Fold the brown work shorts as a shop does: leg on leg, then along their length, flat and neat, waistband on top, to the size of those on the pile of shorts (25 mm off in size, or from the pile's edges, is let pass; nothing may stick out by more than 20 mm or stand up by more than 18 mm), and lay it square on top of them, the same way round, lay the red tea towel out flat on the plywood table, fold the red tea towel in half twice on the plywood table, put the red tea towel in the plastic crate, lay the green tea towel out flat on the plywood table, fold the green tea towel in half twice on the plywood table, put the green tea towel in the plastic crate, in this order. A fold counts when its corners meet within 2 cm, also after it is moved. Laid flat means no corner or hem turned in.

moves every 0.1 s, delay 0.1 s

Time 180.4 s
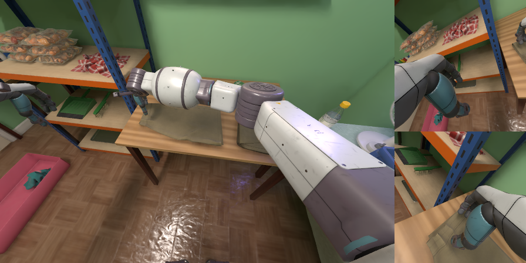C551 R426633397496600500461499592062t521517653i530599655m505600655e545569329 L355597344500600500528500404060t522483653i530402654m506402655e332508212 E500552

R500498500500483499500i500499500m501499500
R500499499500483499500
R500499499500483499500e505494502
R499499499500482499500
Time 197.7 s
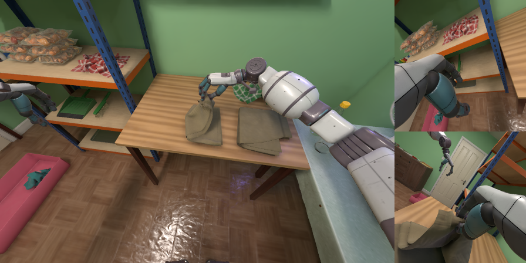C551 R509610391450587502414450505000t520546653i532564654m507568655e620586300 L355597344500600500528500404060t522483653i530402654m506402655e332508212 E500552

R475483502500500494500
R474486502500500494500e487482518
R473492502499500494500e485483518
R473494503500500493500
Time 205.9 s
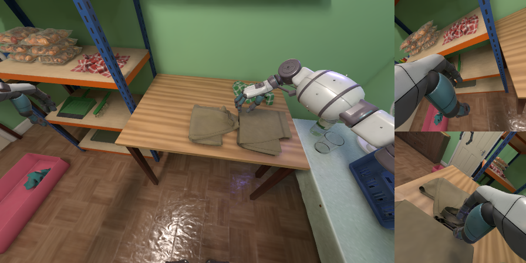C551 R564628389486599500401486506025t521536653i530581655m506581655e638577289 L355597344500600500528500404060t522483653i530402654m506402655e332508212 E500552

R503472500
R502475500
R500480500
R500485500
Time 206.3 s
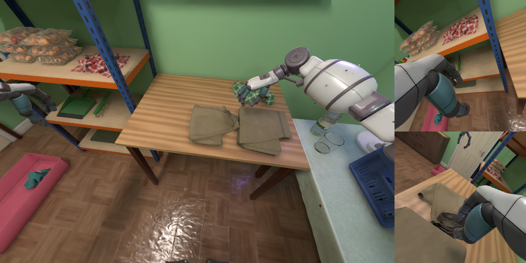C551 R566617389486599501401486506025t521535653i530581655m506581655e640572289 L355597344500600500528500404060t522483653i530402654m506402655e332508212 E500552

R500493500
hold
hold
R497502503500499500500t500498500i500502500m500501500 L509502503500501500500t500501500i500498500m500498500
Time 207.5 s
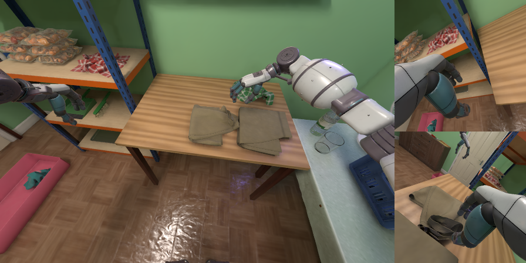C551 R558619397477597500403477499049t521523653i530593655m506594655e632574297 L380601351500600500517500402064t522484653i530400654m506400655e329538222 E500552

R492508508500498504500 L541508509500505500500e511556525
R493508507501498503500 L541508508500505500500
R493507506500498503500 L542507507500504500500
R494507505500498503500 L542508506500503500500
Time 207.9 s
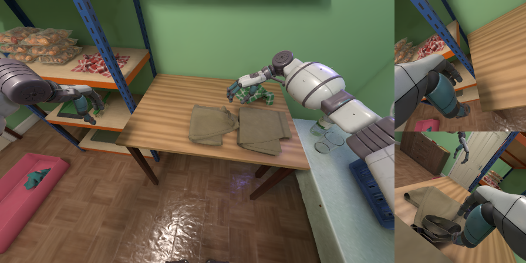C551 R554622400472596499404472496050t521523653i530593655m506594655e626577300 L396605354500600500511500401064t522484653i530400654m506400655e333562232 E500552

R494507505500498503500 L541508507500503500500
R494507505500498503500 L541508507500503500500
R495507505500499502500 L542508506500503500500
R495506505500499502500 L542508505500503500500
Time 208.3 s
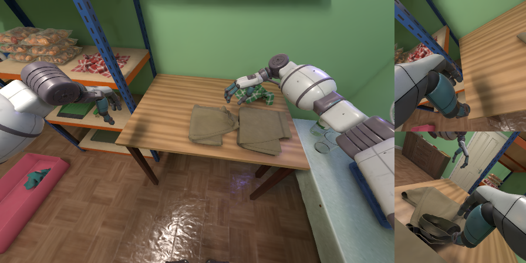C551 R552625402468595498405468494050t521523653i530593655m506594655e622579303 L413608357500600500507500400064t522484653i530400654m506400655e340578243 E500552

R495506503500499503500 L541508505500503500500
R496506503500499503500 L541508505500503500500e522522527
R496507503500499503500 L541508504500503500500e523520527
R496506504500498503500 L542506504500503500500e524519527
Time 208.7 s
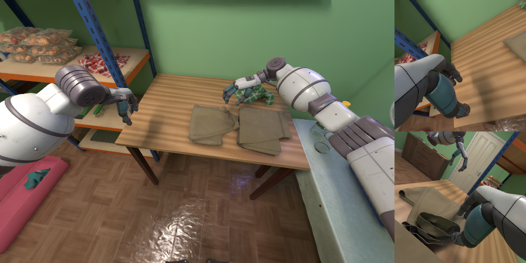C551 R550627404465594497407465493050t521523653i530593655m506594655e618581304 L430611359500600500502500400064t522484653i530400654m506400655e349589255 E500552

R497506503 L542507503500503500500e525519526
R498505503500499502500 L542506503500503500500
R498506501500499503500 L542507502500503500500
R498506501 L541506502
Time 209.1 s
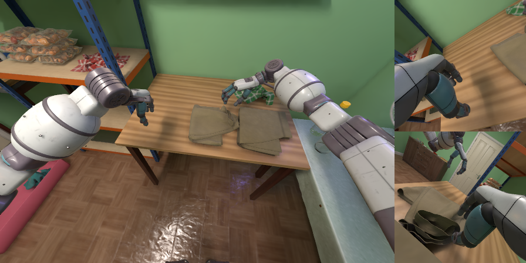C551 R548630405461592496408461491050t521523653i530593655m506594655e615582306 L447613360500600500498500400064t522484653i530400654m506400655e359596266 E500552

R498505501500499501500 L541506502
R498505501 L542505501500501500500
R499505500 L542506500
R499505500 L542505499e529511521
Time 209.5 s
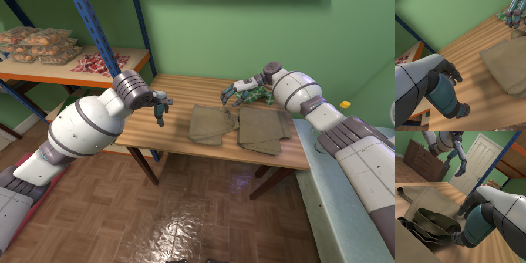C551 R547632405460591496409460490050t521523653i530593655m506594655e612584307 L464616361500600500497500400064t522484653i530400654m506400655e372603275 E500552

R499505500 L542505499500501500500
R499505500 L543505499
R499505500 L542505498
R499504500 L539504498500501499500
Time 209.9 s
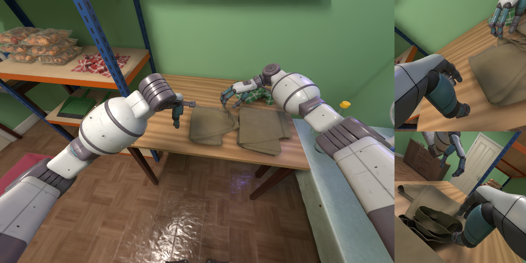C551 R547634405460592496409460490050t521523653i530593655m506594655e612585307 L481618361500600500496500400064t522484653i530400654m506400655e384608284 E500552

R499504500 L534504498
R500503500 L527503498e520503511
R500502500 L520502498
L510501500
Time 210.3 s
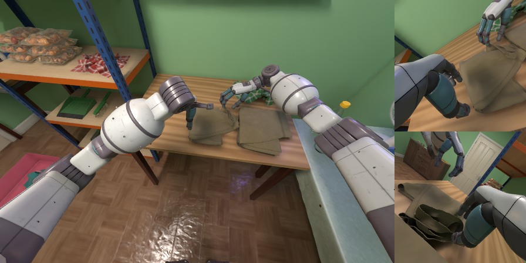C551 R547635405460592496409460490050t521523653i530593655m506594655e611585307 L494619360500600499495499400064t522484653i530400654m506400655e396611290 E500552

hold
hold
hold
hold
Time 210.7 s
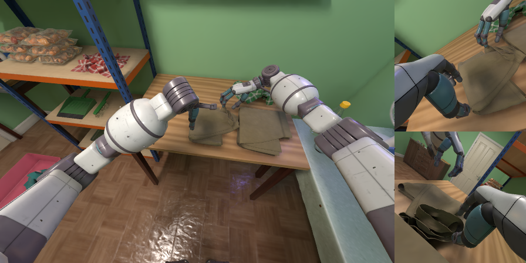C551 R547636405460592496409460490050t521523653i530593655m506594655e611585307 L496619360500600500495500400064t522484653i530400654m506400655e398611291 E500552

R498499499t500499500i500501500
R496499499t500495500i500505500m500504500
R494499499500501501500t500492500i500508500m500507500
R494499499
hold
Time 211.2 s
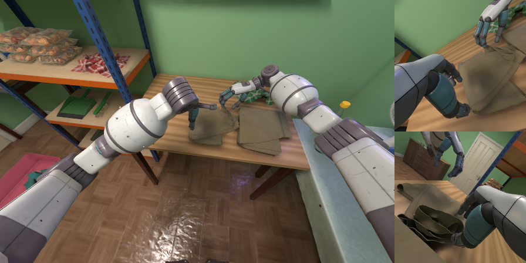C551 R546635405460591496409459490058t521519653i530597655m506597655e611586307 L496619360500600500495500400064t522484653i530400654m506400655e397611291 E500552

R499500499
R501504500
R501507500e499499501
R501510500e498499502
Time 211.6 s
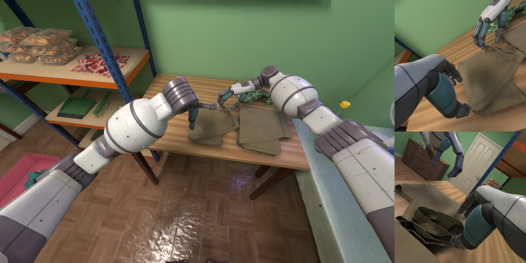C551 R545636405459591496409459491065t521515653i530601655m506601655e611586306 L496619360500600500495500400064t522484653i530400654m506400655e397612291 E500552

R500510500e498501501
R500512499
R501512499
R502510500
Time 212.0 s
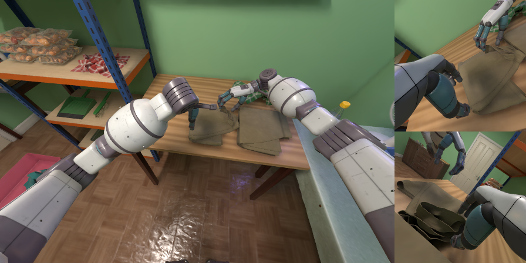C551 R545640404459591496409459491065t521515653i530601655m506601655e610587307 L496620360500600499495500400064t522484653i530400654m506400655e397612291 E500552

R501509500
R500507500
R500506499
hold
